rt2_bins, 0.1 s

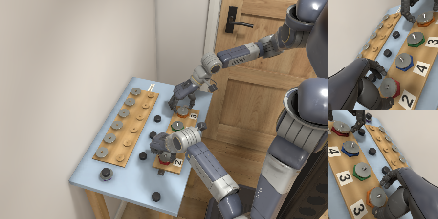R 444 -147 47, 0 0 -100, 85 53 0, 52, tips 15 13 125, 24 80 125, 6 80 125, -10 41 62, -21 39 56. L 445 105 47, 0 0 -100, -85 53 0, 52, tips 15 -13 125, 24 -80 125, 6 -80 125, -10 -40 62, -21 -39 56. Base. Camera 257 710 935, 21 -67 -72, -95 -30 0

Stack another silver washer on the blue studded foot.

0 132 127 134 128 128 124 119 128 128 128 128 128 128 128 128 128 128 128 128 128 128 128 132 129 134 128 128 130 118 128 128 128 128 128 128 128 128 128 128 128 128 128 129 129 128 128 128
